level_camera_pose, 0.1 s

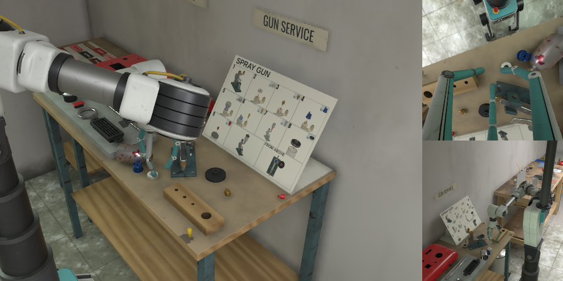R -157 754 1023, 0 100 0, 18 0 98, 43, tips 0 -28 200, 24 14 200, -24 14 200. Base. Camera 814, 0 54 84, 100 0 0
R461689506500600500518500598043t500500500i500500500m500500500 B500500500

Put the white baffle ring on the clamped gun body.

R456690514501600500466501594044
